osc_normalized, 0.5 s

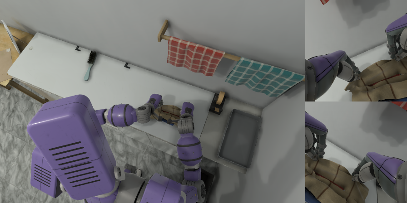R 508 -132 878, 14 14 -98, 99 6 15, 0, tips 14 40 125, 20 52 126, 4 50 125, -12 47 122. L 498 6 878, 17 -14 -97, -98 -12 -16, 0, tips 14 -40 125, 22 -51 126, 4 -50 125, -12 -47 122. Base. Camera 144 -190 1965, 30 21 -93, 39 -92 -8

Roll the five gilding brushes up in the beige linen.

[-0.149, -0.029, 0.152, 0.006, -0.160, -0.032, 0.99, 0.000, 0.000, 0.000, 0.000, 0.000, 0.000, 0.000, 0.000, 0.000, 0.000, 0.000, 0.000, -0.119, -0.022, 0.147, 0.020, -0.158, -0.087, 1.00, 0.000, 0.000, 0.000, 0.000, 0.000, 0.000, 0.000, 0.000, 0.000, 0.000, 0.000, 0.000, 0.000, 0.000, 0.000]
